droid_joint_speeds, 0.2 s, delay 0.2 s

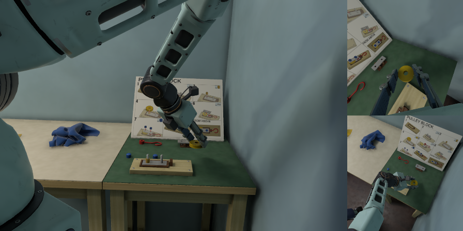R joints 41 57 59 120 -126 52 -68, 627 3 93, 66 -14 -73, -22 -98 -1, 48. Torso joints 410. Base. Camera -37 -305 364, 83 50 -25, 53 -85 4

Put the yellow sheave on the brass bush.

[-0.32, 0.01, 0.15, 0.40, 0.10, 0.53, 0.46, 0.71, 0.001, 0.000, 0.000, 0.00]
